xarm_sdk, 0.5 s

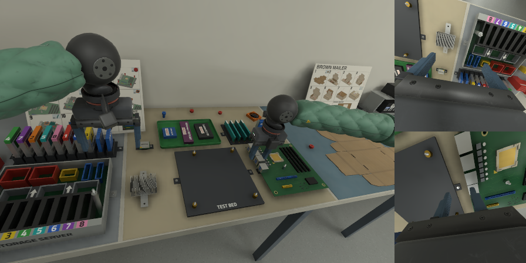R 615 -161 887, 0 1 -100, -6 -100 -1, 44. L 583 325 1024, 0 -1 -100, 0 100 -1, 110. Base. Camera 208 247 1380, 72 -27 -64, -23 -96 14
right.set_servo_cartesian([615.0, -160.7, 886.7, -179.7, 0.1, -3.7])
right.set_gripper_position(343)
left.set_servo_cartesian([582.9, 324.9, 1024.5, -179.6, -0.3, -179.9])
left.set_gripper_position(850)
base.move(0.0, 0.0, 0.0)

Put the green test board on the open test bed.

right.set_servo_cartesian([632.4, -195.8, 872.7, -180.1, 0.3, 0.0])
left.set_servo_cartesian([583.1, 325.1, 1024.3, -179.5, -0.3, -179.9])
